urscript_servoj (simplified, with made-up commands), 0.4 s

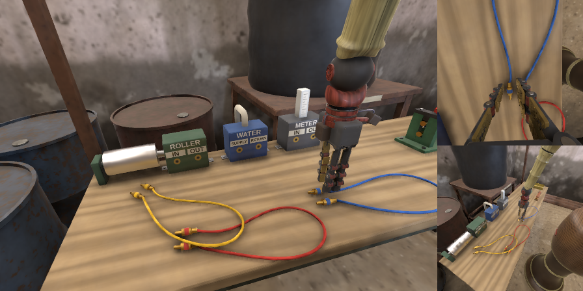R joints 15 35 41 88 1 16 -100, 533 -128 886, 0 0 -100, -100 10 0, 31. Torso joints 419. Base. Camera 133 233 1260, 87 -17 -47, -22 -97 -7
servoj([0.2546, 0.6051, 0.7154, 1.5290, 0.0196, 0.2858, -1.7490])
rq_move(195)
set_torso([0.419])
set_base([0.000, 0.000, 0.0000])

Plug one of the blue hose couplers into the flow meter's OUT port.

servoj([0.2534, 0.6478, 0.7281, 1.5026, 0.0121, 0.2496, -1.7258])
rq_move(254)
set_base([0.000, 0.000, 0.0002])
